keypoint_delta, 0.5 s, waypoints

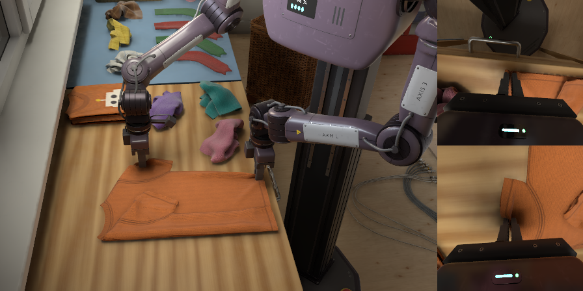R -193 943 1030, 0 100 0, 13 0 -99, 5. L 137 942 986, -1 100 0, 14 0 -99, 6. Base. Camera 1717, 2 65 76, 100 -3 0

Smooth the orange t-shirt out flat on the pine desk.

R503475477498496525499501516 L501494486500502514499497523
